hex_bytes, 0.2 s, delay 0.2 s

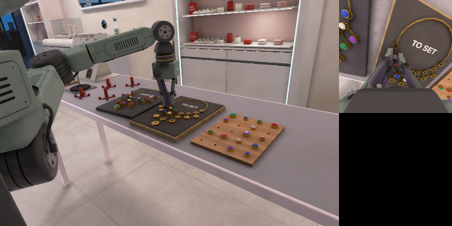R -28 300 793, 0 100 0, 94 0 -35, 11. Base. Camera 346, -3 40 91, 100 9 0

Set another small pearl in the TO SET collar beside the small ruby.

7FD7FC826800800800FFF800800800
